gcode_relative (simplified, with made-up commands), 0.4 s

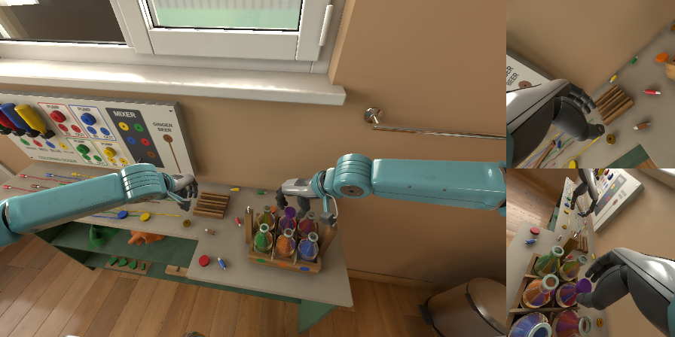R 458 -52 174, 0 -1 -100, 54 84 -1, 35, tips 15 22 124, 22 72 125, 4 72 125. L 461 260 152, 0 0 -100, -100 0 0, 35, tips 15 -22 124, 21 -72 126, 4 -72 126. Base. Camera 127 11 640, 72 10 -69, 14 -99 0

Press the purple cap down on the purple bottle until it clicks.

T1 G91 G1 X-0.3 Y1.2 Z-7.3 A0.0 B0.0 C0.0 S35.7
T2 G91 G1 X0.0 Y0.0 Z0.0 A0.0 B0.0 C0.0 S35.1
